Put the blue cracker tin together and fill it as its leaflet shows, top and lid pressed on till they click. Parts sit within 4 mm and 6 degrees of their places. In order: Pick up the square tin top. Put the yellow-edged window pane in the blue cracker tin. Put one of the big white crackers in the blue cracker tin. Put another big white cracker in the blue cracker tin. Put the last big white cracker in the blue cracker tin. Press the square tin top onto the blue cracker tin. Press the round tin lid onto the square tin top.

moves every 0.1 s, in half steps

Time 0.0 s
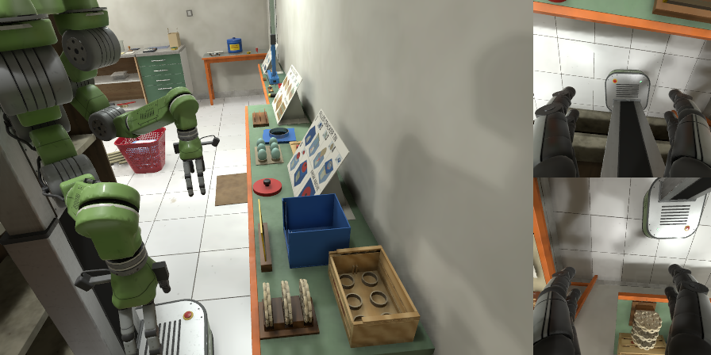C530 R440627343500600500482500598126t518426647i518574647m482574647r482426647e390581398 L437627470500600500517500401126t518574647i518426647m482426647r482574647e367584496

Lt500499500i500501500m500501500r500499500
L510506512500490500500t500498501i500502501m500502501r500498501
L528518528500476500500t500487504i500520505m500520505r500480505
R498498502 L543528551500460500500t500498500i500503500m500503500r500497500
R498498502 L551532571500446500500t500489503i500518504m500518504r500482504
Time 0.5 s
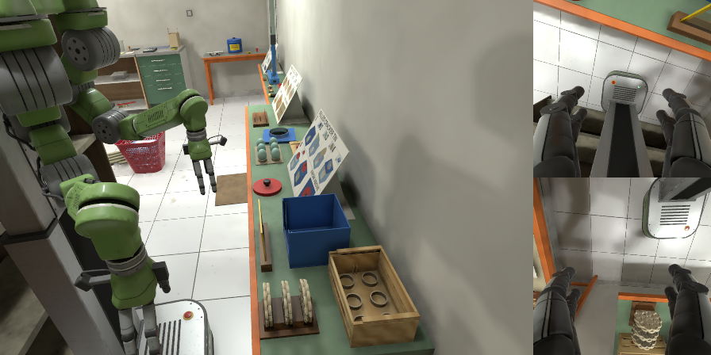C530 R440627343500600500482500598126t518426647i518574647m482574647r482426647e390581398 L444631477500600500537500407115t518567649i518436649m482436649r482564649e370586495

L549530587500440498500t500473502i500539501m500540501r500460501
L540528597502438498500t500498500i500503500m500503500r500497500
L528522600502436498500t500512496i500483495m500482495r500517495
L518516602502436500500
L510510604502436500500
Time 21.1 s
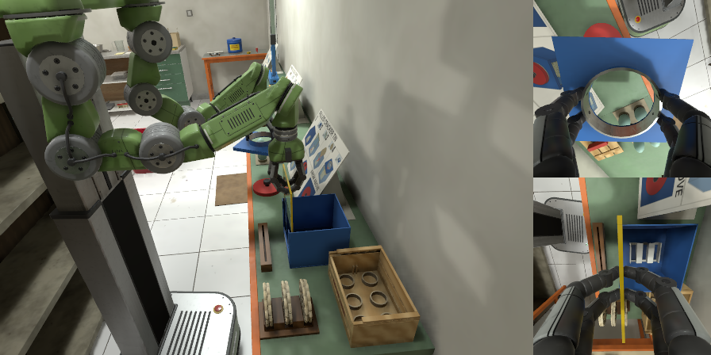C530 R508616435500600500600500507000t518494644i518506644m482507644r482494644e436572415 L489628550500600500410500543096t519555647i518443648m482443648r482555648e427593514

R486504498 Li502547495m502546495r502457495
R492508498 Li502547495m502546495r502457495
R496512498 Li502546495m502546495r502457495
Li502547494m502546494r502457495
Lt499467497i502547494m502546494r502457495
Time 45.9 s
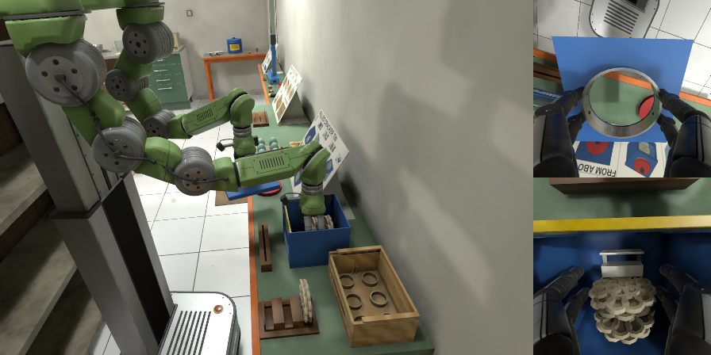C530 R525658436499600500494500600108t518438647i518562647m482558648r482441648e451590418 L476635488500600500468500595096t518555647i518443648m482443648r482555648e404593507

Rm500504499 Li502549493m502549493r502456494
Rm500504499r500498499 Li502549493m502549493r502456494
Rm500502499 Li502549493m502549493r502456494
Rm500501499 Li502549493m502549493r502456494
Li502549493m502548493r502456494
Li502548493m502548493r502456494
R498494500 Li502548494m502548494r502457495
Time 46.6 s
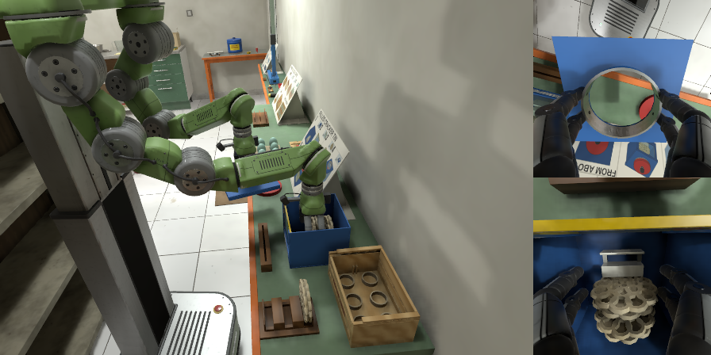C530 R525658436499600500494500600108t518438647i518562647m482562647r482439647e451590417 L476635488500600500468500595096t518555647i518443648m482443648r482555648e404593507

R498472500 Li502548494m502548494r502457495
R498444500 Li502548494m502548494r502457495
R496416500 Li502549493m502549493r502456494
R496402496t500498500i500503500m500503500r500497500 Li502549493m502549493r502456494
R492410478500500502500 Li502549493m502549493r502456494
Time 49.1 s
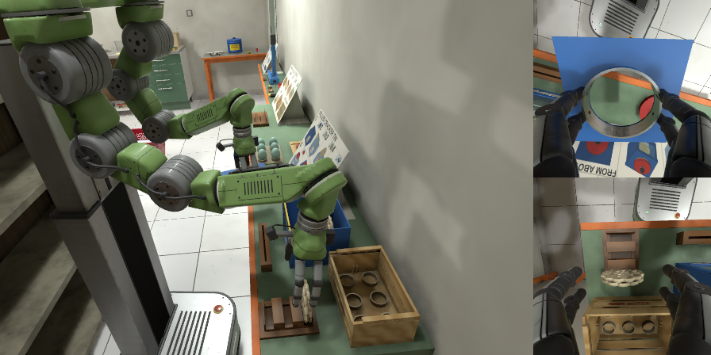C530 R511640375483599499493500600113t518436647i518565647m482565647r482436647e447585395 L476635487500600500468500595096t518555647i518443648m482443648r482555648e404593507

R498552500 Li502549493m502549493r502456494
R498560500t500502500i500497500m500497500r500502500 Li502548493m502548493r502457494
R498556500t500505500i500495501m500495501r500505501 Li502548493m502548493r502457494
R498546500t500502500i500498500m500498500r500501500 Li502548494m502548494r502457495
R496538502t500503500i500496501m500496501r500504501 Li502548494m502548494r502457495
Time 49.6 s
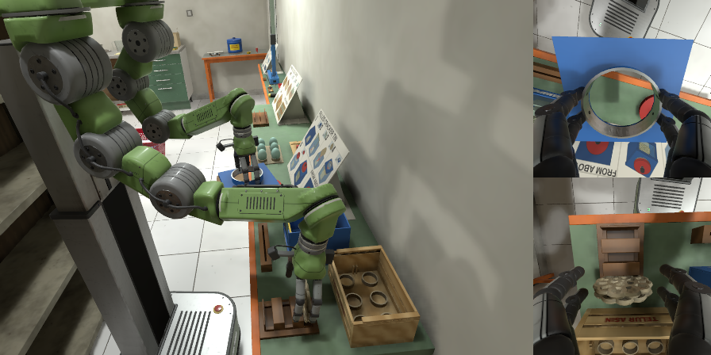C530 R511654375483598499493500600107t518439647i518561647m482561647r482438647e447589395 L476635487500600500468500595096t518555647i518443648m482443648r482555648e404593507

R496530502t500507501i500489502m500489502r500511502 Li502548494m502548494r502457495
R498516502t500500501i500498500m500498500r500502500 Li502549493m502549493r502456494
Rt500497500i500503499m500503499r500497499 Li502549493m502549493r502456494
Rt500495499m500506498r500494498 Li502549493m502549493r502456494
Rt500501499i500500499m500501499r500499499 Li502549493m502549493r502456494
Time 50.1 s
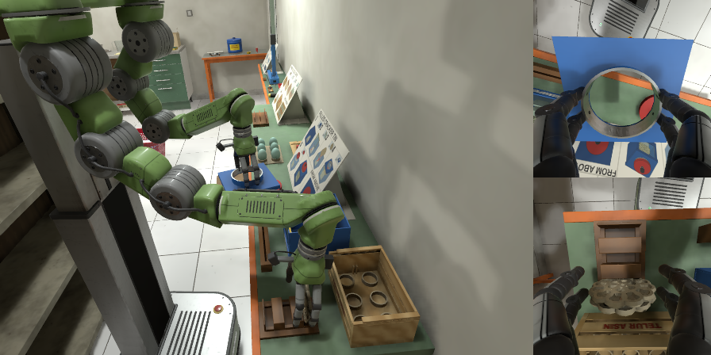C530 R511657375483599499493500600106t518439647i518560647m482561647r482439647e447590395 L476635487500600500468500595096t518555647i518443648m482443648r482555648e404593507

Rt500506499i500497499m500496499r500503499 Li502548493m502549493r502456494
Ri500496500m500495500r500505500 Li502548493m502548493r502457494
Rt500504500i500497500m500496500r500505500 Li502548494m502548494r502457495
Ri500495501m500495501r500504501 Li502548494m502548494r502457495
Rt500506501i500489501m500489501r500511501 Li502548494m502548494r502457495
Rt500511501i500483501m500482501r500517501 Li502549493m502549493r502456494
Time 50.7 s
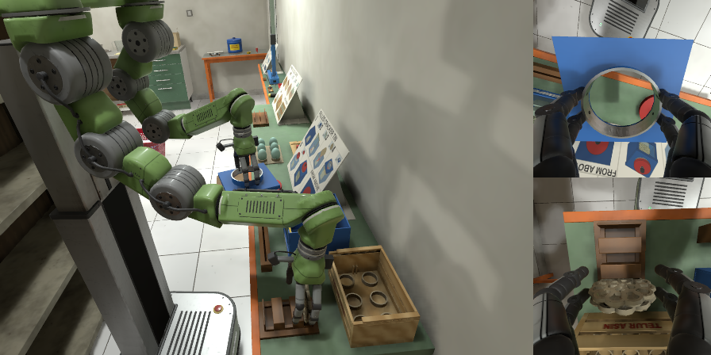C530 R511657375483599499493500600091t518446647i518553647m482555647r482444647e447591395 L476635487500600500468500595096t518555647i518443648m482443648r482555648e404593507

Ri500484500m500482501r500518501 Li502549493m502549493r502456494
Rt500495499i500508499m500499500r500501500 Li502549493m502549493r502456494
Ri500513499m500500499 Li502549493m502549493r502456494
Li502548493m502549493r502457494
Rm500499500 Li502548493m502548493r502457494
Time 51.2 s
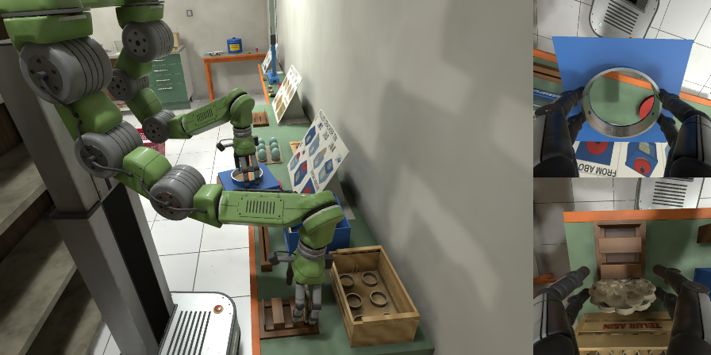C530 R511657375483599499493500600091t518446647i518553647m482556646r482444647e447591395 L476635487500600500468500595096t518555647i518443648m482443648r482555648e404593507

Li502548494m502548494r502457495
R498494500m500498501r500503500 Li502548494m502548494r502457495
R498472500m500497501 Li502548494m502548494r502457495
R498444502 Li502549493m502549493r502457494
R500414510m500496500 Li502549493m502549493r502456494
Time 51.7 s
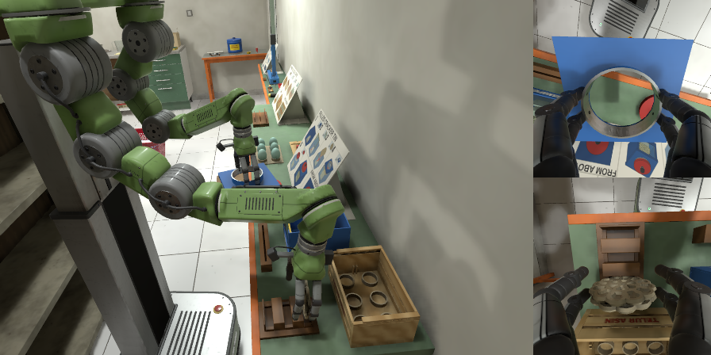C530 R511651375483599499493500600093t518445646i518554647m482557647r482444647e447589395 L476635487500600500468500595096t518555647i518443648m482443648r482555648e404593507

R500398520r500503500 Li502549493m502549493r502456494
R501394538m500496500 Li502549493m502549493r502456494
R503404558 Li502548493m502548493r502457494
R507422580m500496501 Li502548493m502548493r502457494
R506442596r500504500 Li502548494m502548494r502457495
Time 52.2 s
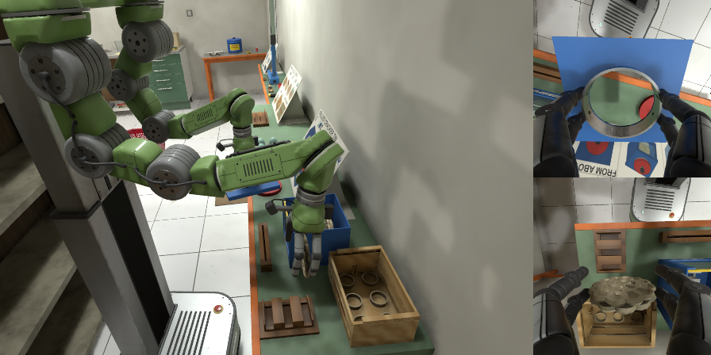C530 R513628386484599498493501600093t518445646i518554647m482556646r482444646e447578399 L476635487500600500468500595096t518555647i518443648m482443648r482555648e404593507

R504460608 Li502548494m502548494r502457495
R504472614m500495500 Li502548494m502548494r502457495
R504482614 Li502548493m502549493r502457494
R504486614r500504501 Li502549493m502549493r502456494
R504490612r500505501 Li502549493m502549493r502456494
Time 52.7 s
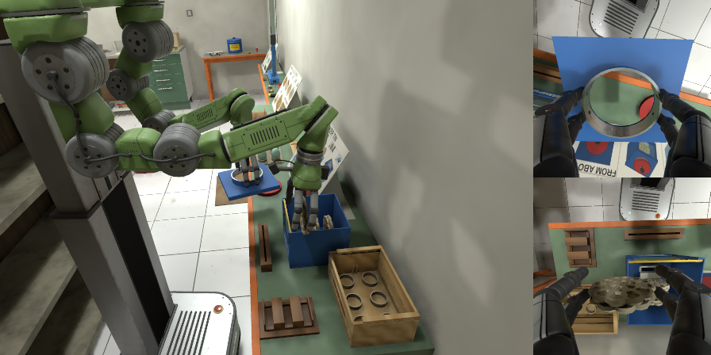C530 R514621415483599498493501600093t518445646i518554647m482555646r482444646e449571410 L476635487500600500468500595096t518555647i518443648m482443648r482555648e404593507

R506490608m500495501 Li502549493m502549493r502457494
R505492592502502500500 Li502548493m502548493r502457494
R503496570r500506501 Li502548494m502548494r502457495
R499508538 Li502548494m502548494r502457495
R498518514 Li502548494m502548494r502457495
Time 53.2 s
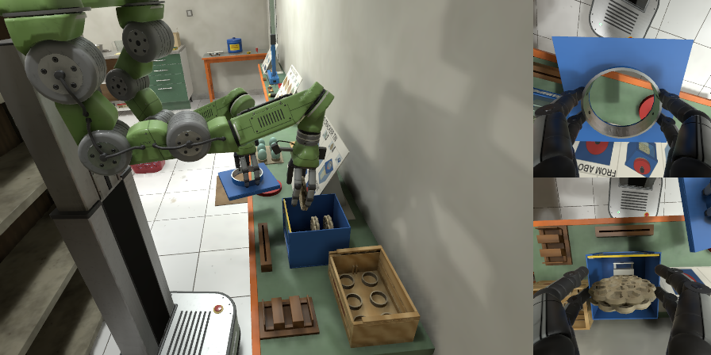C530 R516620436483599498494501600093t518445646i518554647m482556647r482445647e452568418 L476635488500600500468500595096t518555647i518443648m482443648r482555648e404593507

R496516500 Li502548493m502549493r502457494
Rm500494500 Li502549493m502549493r502456494
Li502549493m502549493r502456494
Rr500506500 Li502549493m502549493r502457494
R498500500 Li502548494m502548494r502457495
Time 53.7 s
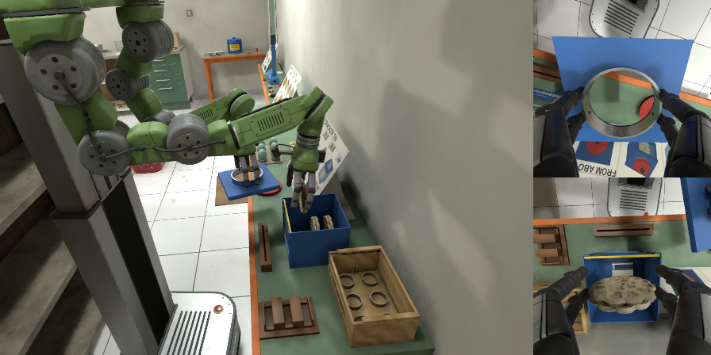C530 R516622436483599499494500600093t518445646i518554647m482555646r482445646e452569418 L476635488500600500468500595096t518555647i518443648m482443648r482555648e404593507

R500520500500500502500m500494501 Li502548494m502548494r502457495
R500544500500500504500r500507501 Li502548494m502548494r502457495
R500568498m500493501 Li502549493m502549493r502457494
R500580498 Li502549493m502549493r502456494
R498586498 Li502549493m502549493r502456494
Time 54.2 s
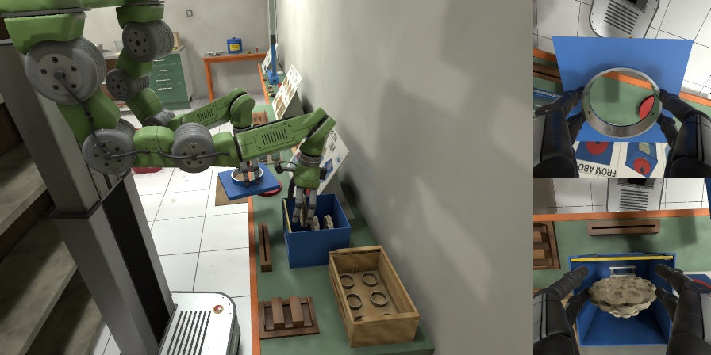C530 R516637436481598499494500600093t518445646i518554647m482556647r482445647e453575418 L476635488500600500468500595096t518555647i518443648m482443648r482555648e404593507

R498580500 Li502549493m502549493r502457494
R496566500 Li502548493m502548493r502457494
R498550500500500498500m500492501 Li502548494m502548494r502457495
R498540500 Li502548494m502548494r502457495
R498538500 Li502548494m502548494r502457495
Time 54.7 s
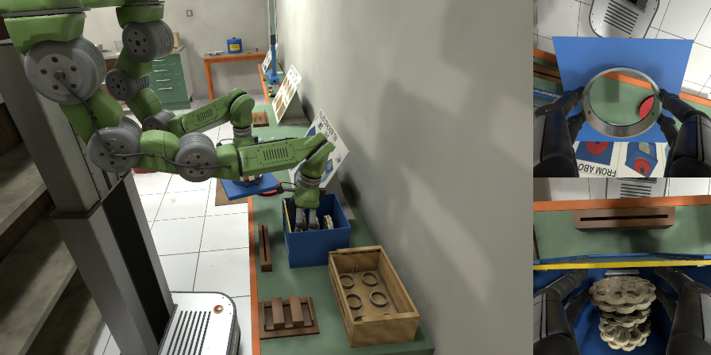C530 R516652436481598499494500600093t518445646i518554647m482555647r482445647e454581418 L476635488500600500468500595096t518555647i518443648m482443648r482555648e404593507

R498534500 Li502549493m502549493r502457494
R498532498t500498500i500503500m500495501r500505501 Li502549493m502549493r502456494
R498518498t500493500i500508500m500500501r500499501 Li502549493m502549493r502456494
Rm500502501r500498501 Li502548493m502549493r502457494
Rm500503501r500496501 Li502548493m502548493r502457494
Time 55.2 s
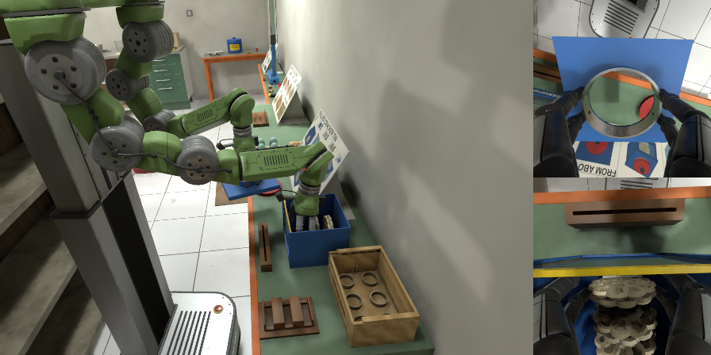C530 R516658436481598499494500600106t518439646i518561647m482556648r482443648e454583418 L476635488500600500468500595096t518555647i518443648m482443648r482555648e404593507

R498500500m500506499r500495499 Li502548494m502548494r502457495
Rr500496499 Li502548494m502548494r502457495
R498498500m500504499r500497499 Li502548494m502548494r502457495
Li502548493m502549493r502457494
Li502549493m502549493r502457494
Rr500499500 Li502549493m502549493r502457494
Li502548493m502549493r502457494
Li502548494m502548494r502457495
Li502548494m502548494r502457495
R498496500 Li502548494m502548494r502457495
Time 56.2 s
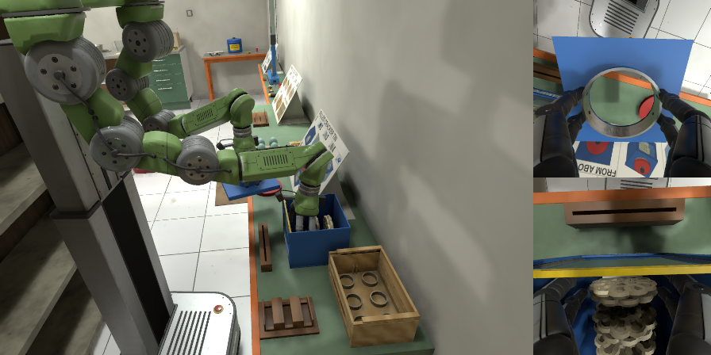C530 R516658436481598499494500600108t518438646i518562647m482562647r482438647e454583418 L476635488500600500468500595096t518555647i518443648m482443648r482555648e404593507

R498476500 Li502548493m502549493r502457494
R498448500 Li502549493m502549493r502457494
R498418500 Li502549493m502549493r502457494
R494402498 L500496498i502548493m502548493r502457494
R484410482500504500500 L516486490i502548494m502548494r502457495
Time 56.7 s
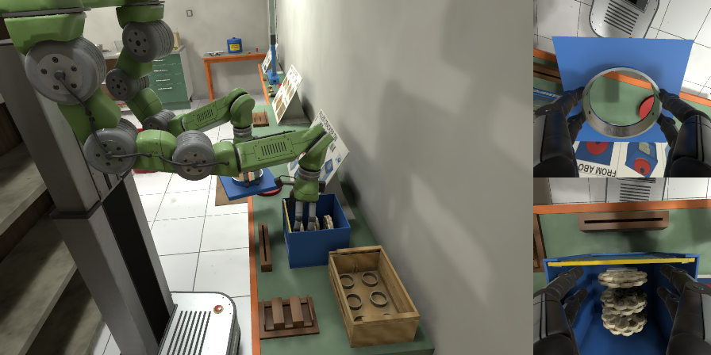C530 R516643436482598499494500600108t518438646i518562647m482562647r482438647e452579418 L476635487500600500468500595096t518555647i518443648m482443648r482555648e404593507

R469432461500512498500 L536472479i502548494m502548494r502457495
R449458439500518494500 L559456465i502548494m502548494r502457495
R437472421500522492500e417520461 L571448455i502548493m502549493r502457494
R429482411500526490500 L579444447500502500500i502549493m502549493r502457494
R427488407498526490500 L579444447500506498500i502549493m502549493r502457494
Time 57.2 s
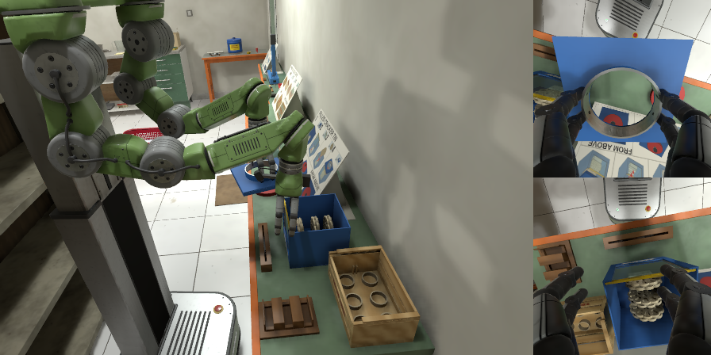C530 R504632421490599502509499600108t518438646i518562647m482562647r482438647e435580410 L492625479499600500468500595096t518555647i518443648m482443648r482555648e422587501

R429502407496526492500 L579446445500510498500i502548494m502548494r502457495
R435516409496526492500 L579448445500512498500i502548494m502548494r502457495
R443532413496524492500 L579450441500514498500i502548494m502548494r502457495
R453542421496522492500 L579454437498514498500i502548493m502549493r502457494
R465540439496516494500 L575458429498514498500i502549493m502549493r502457494
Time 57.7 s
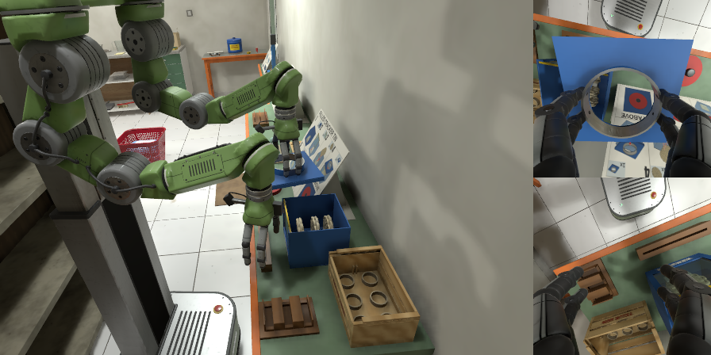C530 R489637398499600501531499595108t518438646i518562647m482562647r482438647e414586405 L512612464499600501478499598096t518555647i518443648m482443648r482555648e445576491

R475532458498512496500 L571462425498514498500i502549493m502549493r502457494
R486518478498506498500 L559474419500514498500i502548494m502548494r502457495
L547486417500514498500i502548494m502548494r502457495
L527508424498512498500i502548494m502548494r502457495
L513528438498510496500i502548493m502549493r502457494
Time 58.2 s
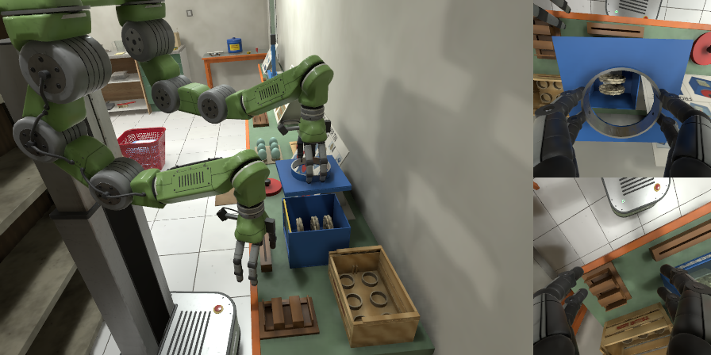C530 R487642392500600500536500593108t518438646i518562647m482562647r482438647e410589405 L526608443499600501490499599096t518555647i518443648m482443648r482555648e462568477

L503558458498506496500i502549493m502549493r502457494
L500578474498504498500i502549493m502549493r502457494
L500580488i502548494m502548494r502457495
L500568496498502498500i502548494m502548494r502457495
L498550500i502548494m502548494r502457495
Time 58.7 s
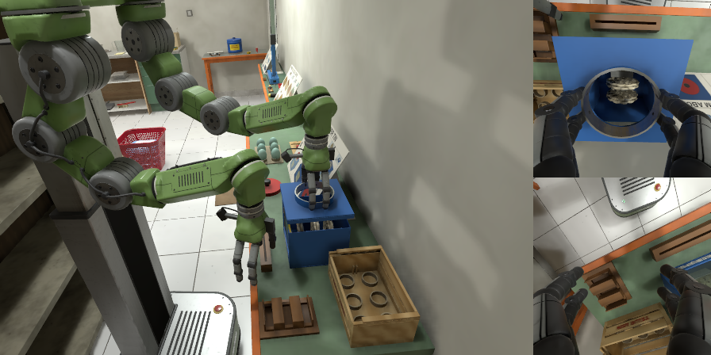C530 R486641392500600500536500593108t518438646i518562647m482562647r482438647e410589405 L528625436499600501494499600096t518555647i518443648m482443648r482555648e463576474

L496538502i502548493m502549493r502457494
R496498502 L496520504i502549493m502549493r502457494
Li502549493m502549493r502457494
Li502548494m502548494r502457495
Li502548494m502548494r502457495
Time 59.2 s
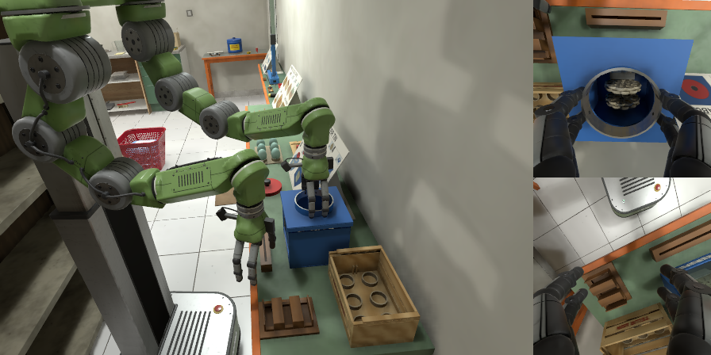C530 R486641393500600500536500593108t518438646i518562647m482562647r482438647e410589405 L527630436500600501494499600096t518555647i518443648m482443648r482555648e462579475

Li502548494m502548494r502457495
Li502548493m502549493r502457494
Li502549493m502549493r502457494
L498496504i502549493m502549493r502457494
Li502548494m502548494r502457495
Li502548494m502548494r502457495
Li501548494m502548494r502457495
Li501548493m501549493r502457494
L498500502i501549493m501549493r501457494
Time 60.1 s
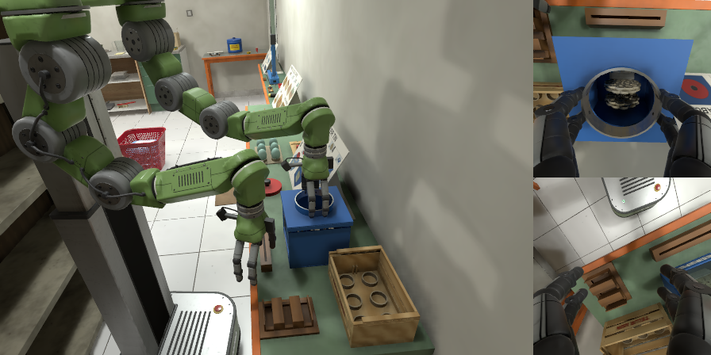C530 R486641393500600500536500593108t518438646i518562647m482562647r482438647e410589405 L528630436500600501494499600096t518555647i518443648m482443648r482555648e462579475

L500504502498500500500i501549493m501549493r501457494
L500508504t500464497i501548494m501548494r501457495
L500508504i501548494m501548494r501457495
L498508504i501548494m501548494r501457495
L498508502i501548493m501548493r501457494
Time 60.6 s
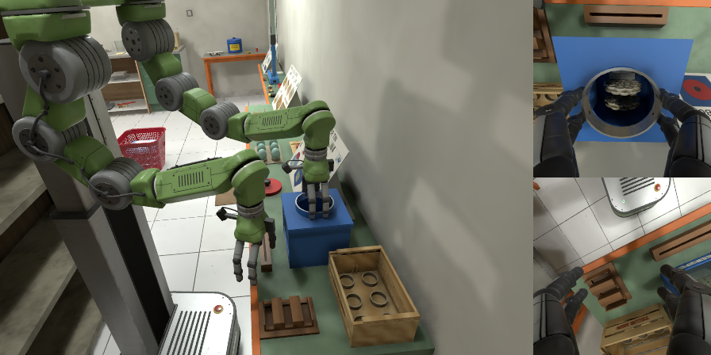C530 R486641393500600500536500593108t518438646i518562647m482562647r482438647e410589405 L528632437500600500494500600096t519555647i518443648m482443648r482555648e462580475

L496508502i501549493m501549493r502457494
L496508500i502549493m502549493r502457494
L498510502i502548494m502548494r502457495
L498510502i502548494m502548494r502457495
L498510502i502548494m502548494r502457495
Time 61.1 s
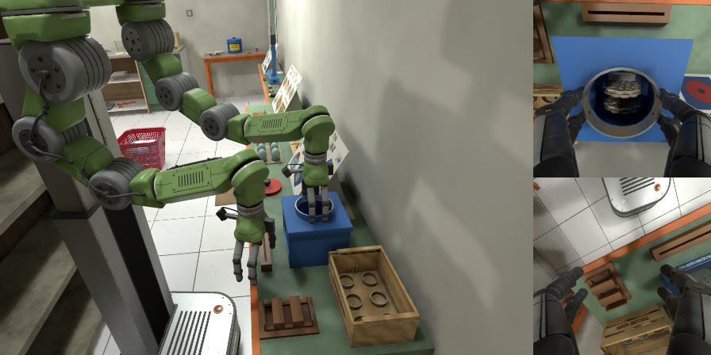C530 R486641393500600500536500593108t518438646i518562647m482562647r482438647e410589405 L528635437500600500494500600096t519555647i518443648m482443648r482555648e461581476

L498508502i502548494m502548494r502457495
L498514502i502548494m502548494r502457495
L498518502i502548494m502548494r502457495
L498522502i502548494m502548494r502457495
L498526502t499464497i502548494m502548494r502457495
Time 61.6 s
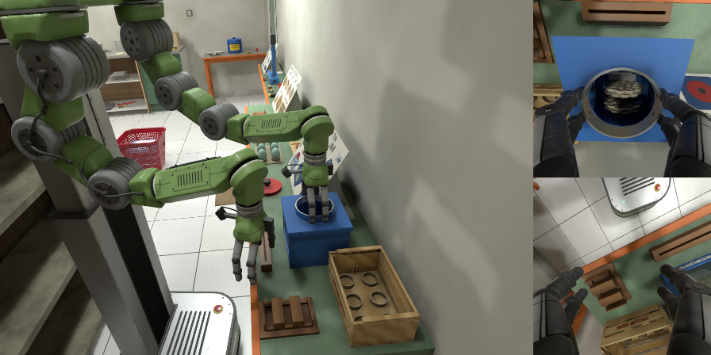C530 R486641393501600500535500593108t518438646i518562647m482562647r482438647e411589405 L528635437501600500494500600096t519555647i518443648m482444648r482556648e462581475

L498530502t499466497m500547494r500453494
L498534502500500502500
L500536502
L504502500500500500500t500467497i500546495m500546495r500454495
hold
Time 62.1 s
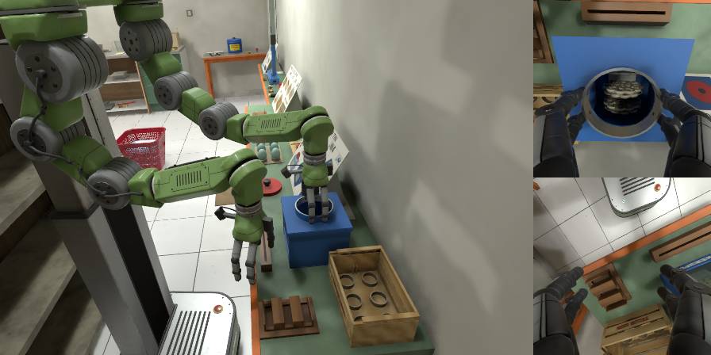C530 R485641393501600500536500593108t518438646i518562647m482562647r482438647e410589405 L528635437501600500494500600096t519556647i518444648m482444648r482556648e462580475

hold
hold
hold
hold
L500498500500500500500
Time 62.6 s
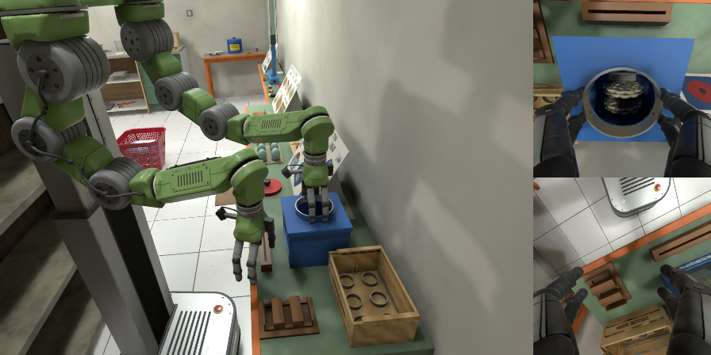C530 R486641393500600500536500593108t518438646i518562647m482562647r482438647e411589405 L528636436500600500494500600096t520556647i518444648m482444648r482556648e462581475

hold
hold
hold
L500500500t499473499i500537498m500536498r500463498
Lt500490501i500514501m500514501r500486501
Lt500501500i500499500m500499500r500501500
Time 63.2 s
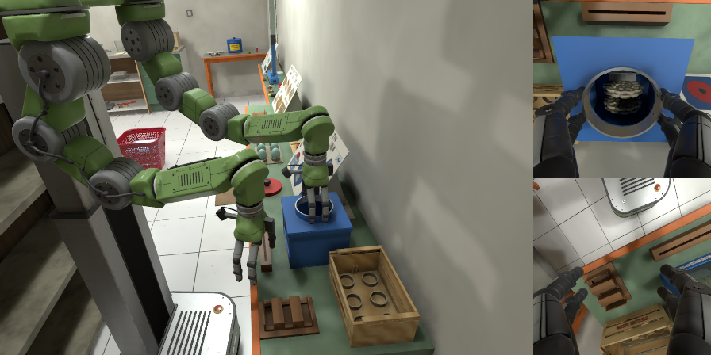C530 R486641393500600500536500593108t518438646i518562647m482562647r482438647e410589405 L528635436500600500494500600097t519557647i518444648m482444648r482557648e461581475

Lt500501500i500499500m500499500r500501500
Lt500501500i500498500m500498500r500501500
Lt500501500i500498500m500498500r500501500
Lt500505500i500495500m500495500r500504500
Lt499510500i500490500m500489500r500511500
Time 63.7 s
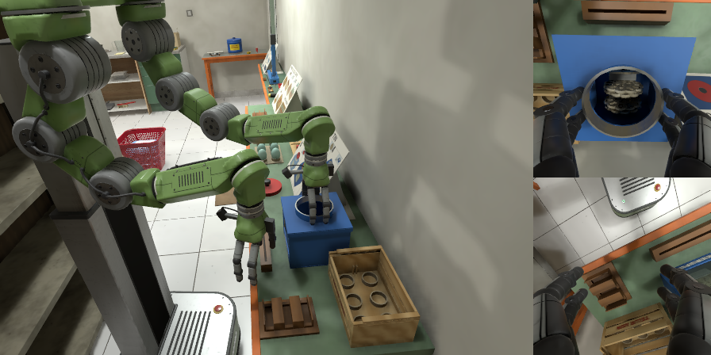C530 R486641393500600500536500593108t518438646i518562647m482562647r482438647e410589405 L528636436500600500494500600105t520561647i518440648m482440648r482560647e462581475

Li500492499m500491499r500509499
Lt499503500i500497499m500495499r500504499
L498496502t499500500i500499499
L498478504t500503500i500495500m500496500r500504500
L494458512t500504500i500495500m500496500r500504500
